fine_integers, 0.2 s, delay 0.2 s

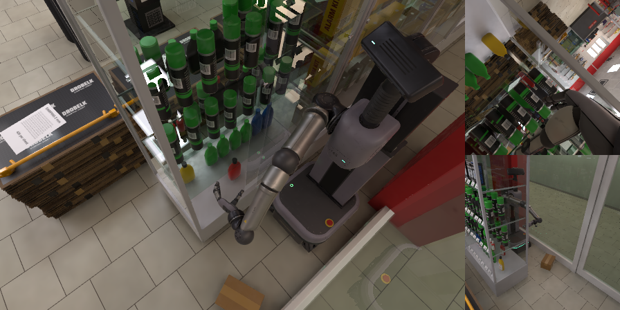R 501 -198 491, -79 -59 -16, 60 -80 0, 81, tips 13 -11 103, 18 88 105, 3 89 106, -11 90 102. Camera 763 141 1496, -32 -39 -86, -77 63 0
50137,-19772,49127,20118,6724,-17183,8060,1266,-1051,10323,1779,8797,10464,340,8938,10562,-1055,8998,10215

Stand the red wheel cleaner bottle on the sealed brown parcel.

50209,-19763,45748,20129,6728,-17163,8060,1251,-1032,10330,1775,8831,10476,346,8955,10560,-1056,8988,10219
